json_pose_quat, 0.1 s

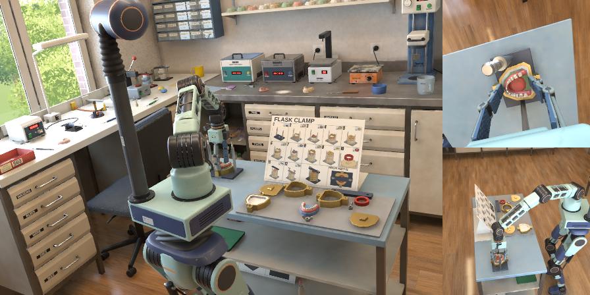R 576 348 58, -1 1 -100, 99 16 -1, 70. Base. Camera -885 -972 893, 69 62 -36, 62 -77 -13
{"arm": {"position": [0.576, 0.348, 0.058], "rotation": [0.008, -0.648, -0.761, -0.002], "gripper": 0.070}, "base": [0.000, 0.000, 0.000]}

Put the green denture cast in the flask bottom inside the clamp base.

{"arm": {"position": [0.576, 0.348, 0.055], "rotation": [0.007, -0.648, -0.761, -0.001], "gripper": 0.079}}
